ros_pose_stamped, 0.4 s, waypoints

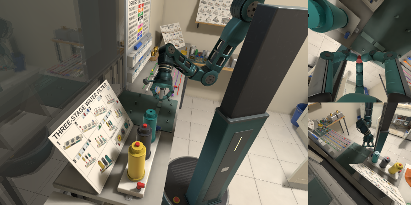R 71 351 188, 1 -1 -100, 91 -41 1, 11, tips 0 -15 135, 11 7 135, -12 7 136. Base. Camera -634 664 697, 77 -30 -56, -31 -95 9
pose: {position: {x: 0.0711, y: 0.3515, z: 0.1880}, orientation: {x: 0.839, y: 0.543, z: 0.001, w: 0.004}}
gripper: {position: 0.0113}
thumb: {thumb_x: 0.0000, thumb_y: -0.0150, thumb_z: 0.1353}
index: {index_x: 0.0114, index_y: 0.0066, index_z: 0.1353}
middle: {middle_x: -0.0119, middle_y: 0.0069, middle_z: 0.1357}
base: {forward: 0.0000, left: 0.0000, turn_left: 0.000}

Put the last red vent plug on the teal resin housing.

pose: {position: {x: 0.0029, y: 0.4122, z: 0.2182}, orientation: {x: 0.844, y: 0.536, z: -0.001, w: 0.000}}
gripper: {position: 0.0000}
thumb: {thumb_x: 0.0000, thumb_y: -0.0113, thumb_z: 0.1332}
index: {index_x: 0.0055, index_y: 0.0032, index_z: 0.1313}
middle: {middle_x: -0.0058, middle_y: 0.0034, middle_z: 0.1316}
